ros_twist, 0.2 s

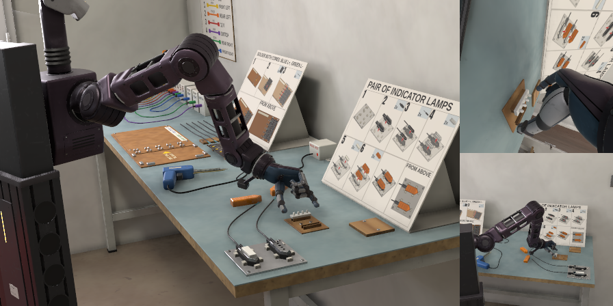R 292 -604 35, -33 -73 -60, 91 -41 -1, 45, tips 13 0 105, 13 79 106, 6 36 62, -8 34 55, -18 33 50. Base. Camera -879 -1715 615, 63 73 -26, 74 -67 -7

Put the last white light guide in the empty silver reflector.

twist: {linear: {x: -0.002, y: 0.007, z: -0.039}, angular: {x: -0.04, y: -0.04, z: -0.13}}
gripper: {position: 0.039}
thumb: {thumb_x: 0.000, thumb_y: 0.029, thumb_z: 0.005}
index: {index_x: 0.000, index_y: -0.031, index_z: 0.005}
middle: {middle_x: 0.000, middle_y: 0.000, middle_z: 0.000}
ring: {ring_x: 0.000, ring_y: 0.000, ring_z: 0.000}
little: {little_x: 0.000, little_y: 0.000, little_z: 0.000}
cmd_vel: {linear: {x: 0.000, y: 0.000}, angular: {z: 0.00}}
